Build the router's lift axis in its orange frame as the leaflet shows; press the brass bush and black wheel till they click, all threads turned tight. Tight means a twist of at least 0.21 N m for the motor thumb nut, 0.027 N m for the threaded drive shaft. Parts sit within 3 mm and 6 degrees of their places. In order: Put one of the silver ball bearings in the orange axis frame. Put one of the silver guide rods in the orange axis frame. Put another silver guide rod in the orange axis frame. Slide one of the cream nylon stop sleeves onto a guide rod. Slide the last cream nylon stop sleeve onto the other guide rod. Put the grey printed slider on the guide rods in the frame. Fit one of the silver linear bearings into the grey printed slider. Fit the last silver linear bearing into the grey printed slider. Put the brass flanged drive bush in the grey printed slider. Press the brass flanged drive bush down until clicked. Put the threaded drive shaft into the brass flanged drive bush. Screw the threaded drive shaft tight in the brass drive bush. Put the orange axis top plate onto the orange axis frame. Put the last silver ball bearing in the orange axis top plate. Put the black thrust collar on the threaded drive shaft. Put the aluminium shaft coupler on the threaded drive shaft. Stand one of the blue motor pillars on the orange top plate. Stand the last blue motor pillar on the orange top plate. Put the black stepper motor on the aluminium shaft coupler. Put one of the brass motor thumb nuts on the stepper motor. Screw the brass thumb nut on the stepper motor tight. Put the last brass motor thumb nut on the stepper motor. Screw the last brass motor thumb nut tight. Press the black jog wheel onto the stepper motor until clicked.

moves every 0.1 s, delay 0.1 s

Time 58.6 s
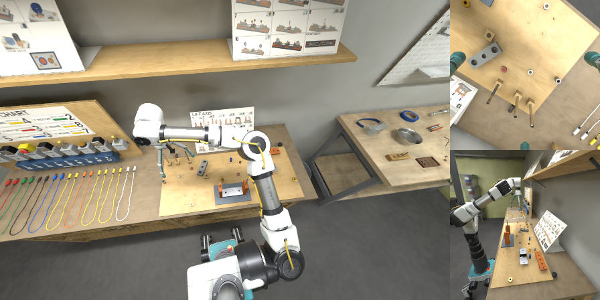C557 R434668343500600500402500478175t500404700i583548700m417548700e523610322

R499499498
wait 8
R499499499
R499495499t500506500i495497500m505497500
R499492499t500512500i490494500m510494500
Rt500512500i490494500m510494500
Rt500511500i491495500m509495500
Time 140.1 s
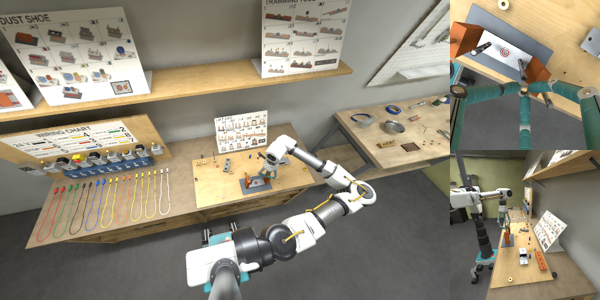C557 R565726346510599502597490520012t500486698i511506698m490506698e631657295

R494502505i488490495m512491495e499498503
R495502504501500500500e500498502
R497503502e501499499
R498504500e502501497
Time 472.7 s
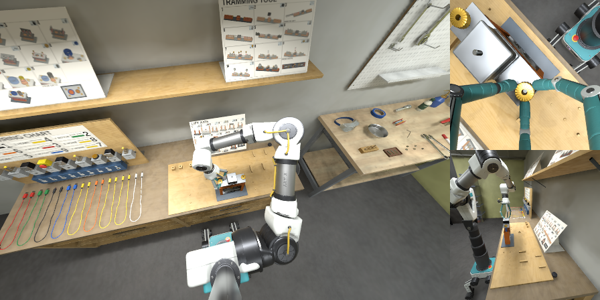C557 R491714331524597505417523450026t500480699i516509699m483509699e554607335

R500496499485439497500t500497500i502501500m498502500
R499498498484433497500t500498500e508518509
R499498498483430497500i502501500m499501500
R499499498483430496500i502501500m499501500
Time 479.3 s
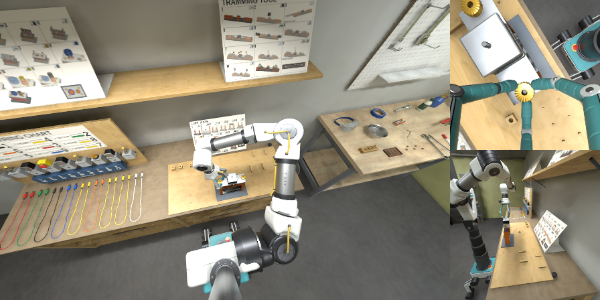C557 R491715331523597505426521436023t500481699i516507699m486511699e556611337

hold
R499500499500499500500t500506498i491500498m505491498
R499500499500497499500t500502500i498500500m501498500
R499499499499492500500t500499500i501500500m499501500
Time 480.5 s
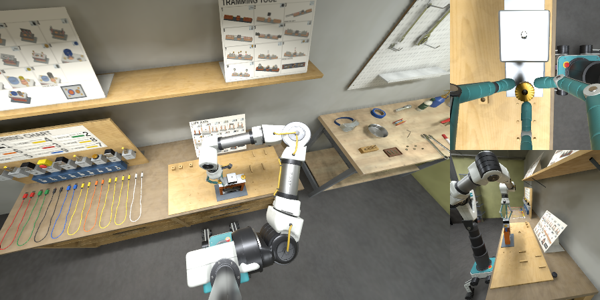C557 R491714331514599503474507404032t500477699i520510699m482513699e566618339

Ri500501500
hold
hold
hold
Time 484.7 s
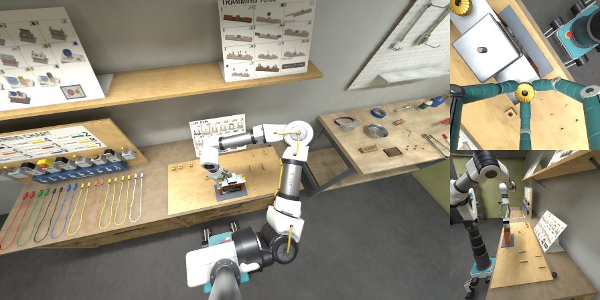C557 R491715331512599502420511442022t500483699i515508699m485509699e565614336

hold
R498498498501505500500
R498498498501508500500
R498498498501508500500i476497492m514481492
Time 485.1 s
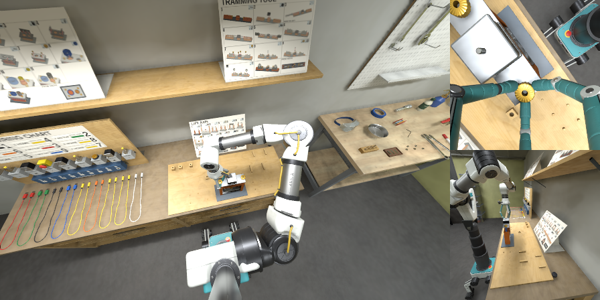C557 R491715331512599502418511444022t500483699i515508699m485509699e565614336

hold
hold
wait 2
R499499498500500500500
hold
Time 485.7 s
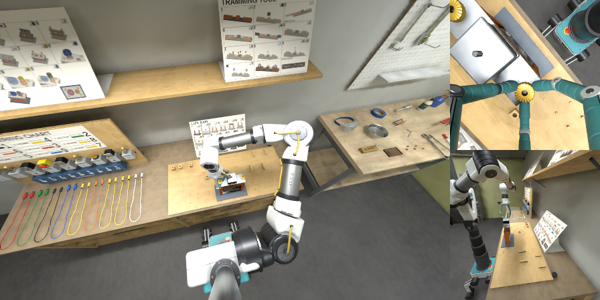C557 R491715331512599502415512448022t500483699i514509699m484508698e565613336

hold
Ri478495492m515483492
R499499498500500500500
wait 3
Rt500511497i484496495m511488495
R499497499501502500500t500503499i495499499m503496499
R498497499t500499500i501500500m499500500
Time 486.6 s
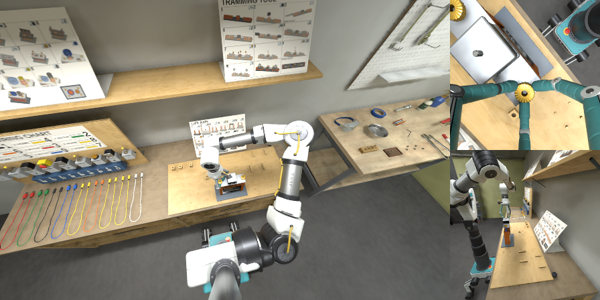C557 R491715331512599502416511447022t500483699i514509699m484508698e565614336

Rt500499500i501501500m499500500
Rt500499500i501502500m498500500
R499498499t500498500i501502500m498501500
Rt500494500i505504500m495503500
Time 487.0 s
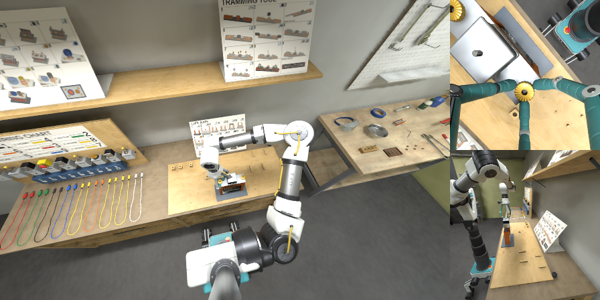C557 R491715331512599503415511449027t500480699i517510699m482509699e565613336

Rt500494500i505503500
Ri504502500m497503500
Ri502501500
R499496498
R499486498i501500500
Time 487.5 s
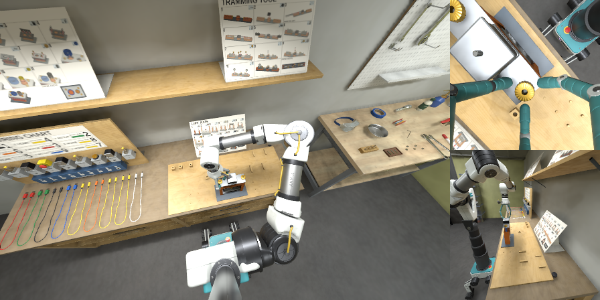C557 R491715331512599503415511449040t500473699i522513699m478513699e565613336

R499472498m499500500
R499458499
R499451499
R499456499
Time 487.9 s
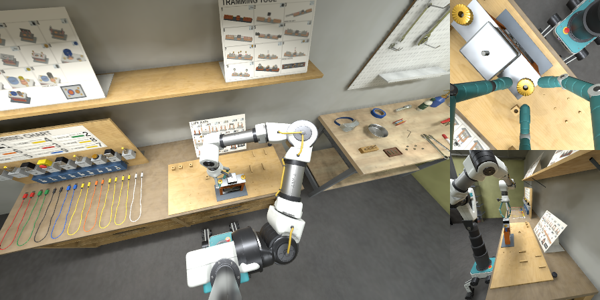C557 R491707331512599503415511449041t500473699i523513699m477513699e567610334

R499467498
R499481498500500499500
hold
hold
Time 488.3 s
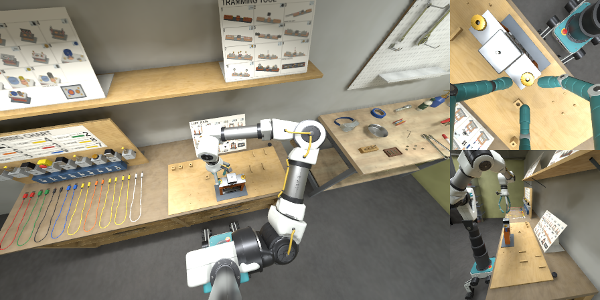C557 R491695331512599503415511449041t500473699i523513699m477513699e569606331

R499499499
hold
hold
B500496500
B500487500
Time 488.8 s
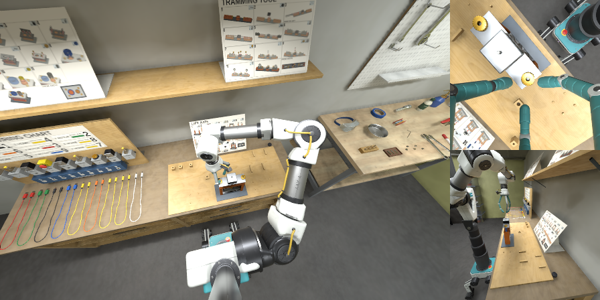C557 R491695331512599503415512449041t500473699i523513699m477513699e569606331

B500473500
B500460500
B500450500
B500443500
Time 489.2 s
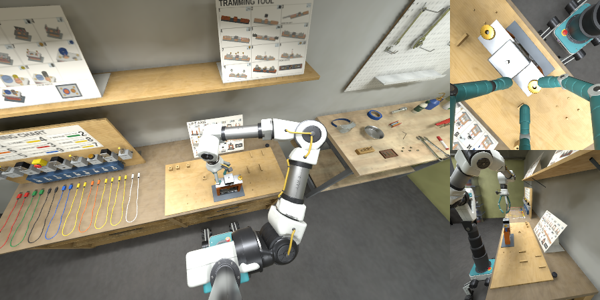C557 R494695332513599503415513449041t500473699i523513699m477513699e576606332

B499439500
B499439500
B500442500
B500447500
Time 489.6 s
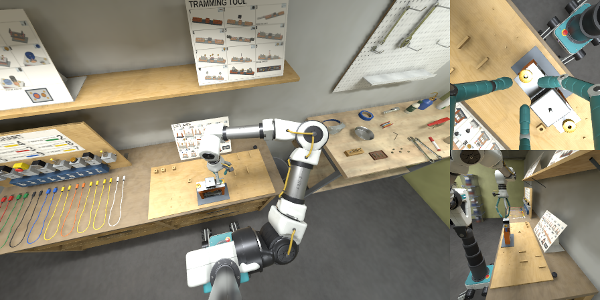C557 R492695331512599503415512449041t500473699i523513699m477513699e571606331

B499455500
B499465500
B500477500
B500490500
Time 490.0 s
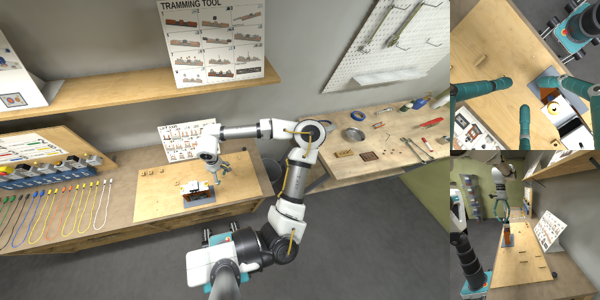C557 R489695331512599502415511449041t500473699i523513699m477513699e565606330

hold
hold
hold
hold
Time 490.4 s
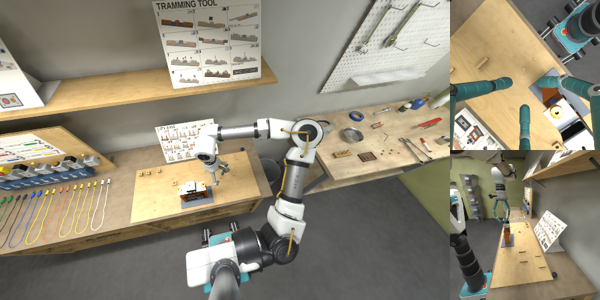C557 R488695330512599503415512449041t500473699i523513699m477513699e564605331

hold
hold
hold
hold
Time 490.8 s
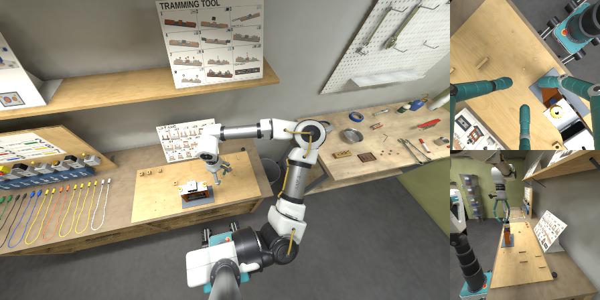C557 R491695331512599503415512449041t500473699i523513699m477513699e569606331

hold
R503505508500503500500 B500500500
R509512519500506501500
R518522536500510501500
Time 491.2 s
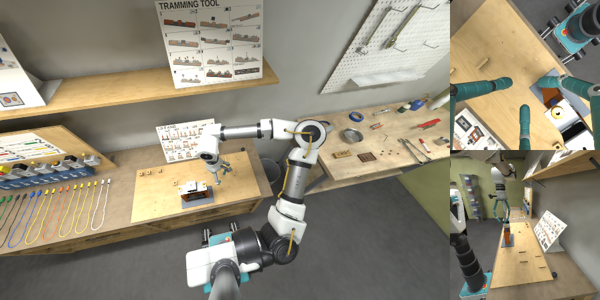C557 R491695332512599503415512449041t500473699i523513699m477513699e569606331

R525530548500514502500
R529536557500517502500
R531539561500518503500
R532539563501518502500
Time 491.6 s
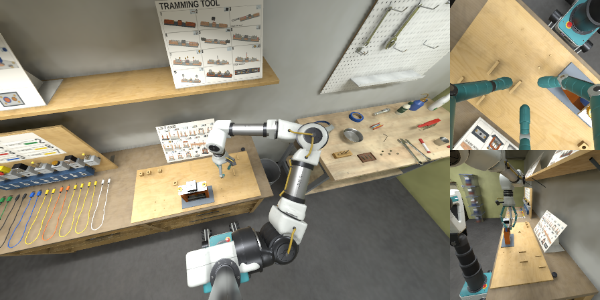C557 R498704346510599500408510462041t500473699i523513699m477513699e577614333

R532540564501518502500e518528505
R532540564501518502500
R532540563502519502500
R532539563502519502500
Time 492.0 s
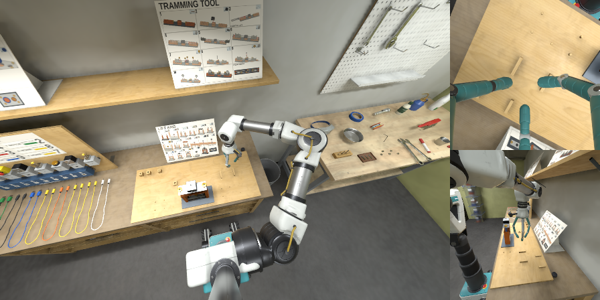C557 R508718368507600498402507482041t500473699i523513699m477513699e582624335

R532539563502519502500
R532539563502518502500
R532540563503518502500
R532540563503518502500
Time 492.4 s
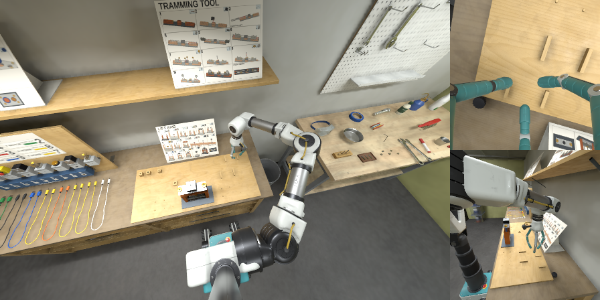C557 R519732390504600497400504505041t500473699i523513699m477513699e583634338

R531538561503518502500
R528534556503517502500
R524529548503514501500
R517521535502511501500
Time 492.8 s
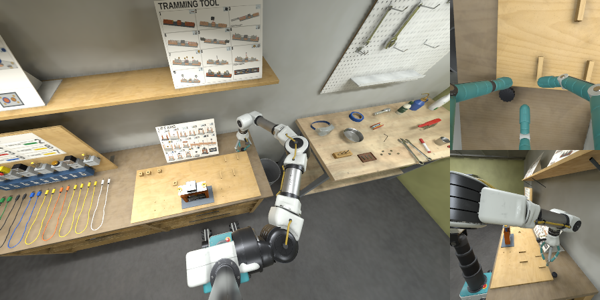C557 R529745410501600498403502525041t500473699i523513699m477513699e578646342

R511514524502507501500
R505507512
R502502505
hold
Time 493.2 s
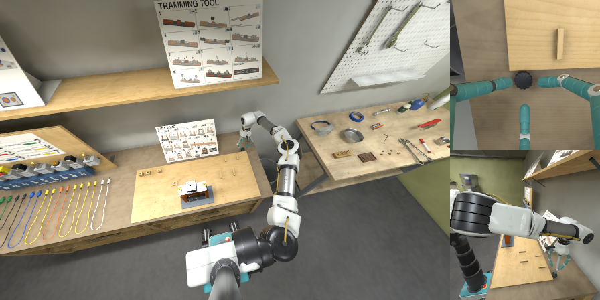C557 R534751421500600499406500535041t500473699i523513699m477513699e574653344

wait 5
R499498498
hold
hold
R500507498
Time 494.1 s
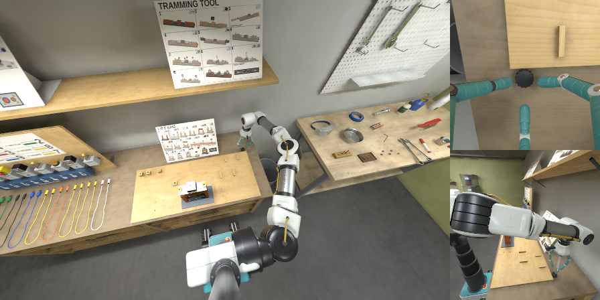C557 R534752421500600500406500535041t500473699i523513699m477513699e574653344

R500517498
R500526498
R499528499
R499525498
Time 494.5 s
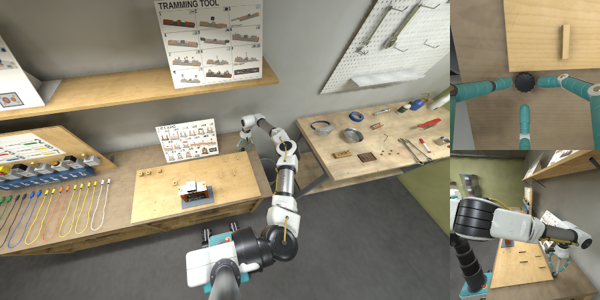C557 R535758421500600500406500535041t500473699i523513699m477513699e573656345

R499519498
R499511498
hold
R500501498
